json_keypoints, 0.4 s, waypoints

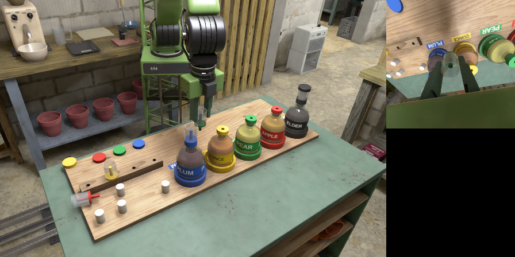R 848 106 169, 0 0 -100, -49 87 -1, 34. Base. Camera 1564 29 638, -82 6 -58, 6 100 2
{"arm": {"points": [847.4, 106.4, 289.3, 860.9, 82.4, 169.5, 834.8, 129.3, 169.2]}, "base": [0.0, 0.0, 0.000]}

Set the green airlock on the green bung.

{"arm": {"points": [823.4, 222.3, 325.1, 828.8, 214.1, 205.1, 819.0, 231.5, 205.1]}, "base": [-0.1, 0.1, 0.000]}
